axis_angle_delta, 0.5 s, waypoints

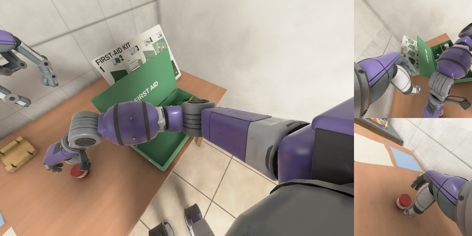R 394 238 91, 4 16 -99, 25 95 17, 67, tips 15 6 125, 24 87 126, 7 88 126, -10 40 66. L 422 137 372, 0 0 -100, -76 65 0, 41, tips 15 -19 124, 24 -74 126, 6 -74 126, -10 -40 66. Base. Head -25 55. Camera 134 -30 545, 52 -24 -82, -42 -91 0

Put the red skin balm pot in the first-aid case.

right position: 0.5 1.6 -5.1; rotation: 0.62 -0.76 -0.22 0.3; gripper: 6.7; thumb: 0.0 0.0 0.0; index: 0.0 0.0 0.0; middle: 0.0 0.0 0.0; ring: 0.0 0.0 0.0
left position: 0.0 -0.1 0.0; gripper: 4.1; thumb: 0.0 0.1 0.0; ring: 0.0 0.0 0.0
base: 0.0 0.0 0.0
head: 0.1 0.0
